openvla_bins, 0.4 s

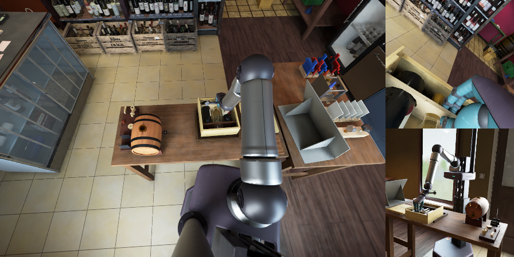R 169 -159 1045, 3 36 93, -2 -93 36, 2, tips 15 37 124, 24 54 125, 6 55 125, -10 42 56, -22 42 51. Base. Camera 940, 0 -43 -90

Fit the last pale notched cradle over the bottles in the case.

128 125 121 128 128 128 24 127 117 131 129 136 130 128 134 129 128 128 128 128 128 128 128 128 128
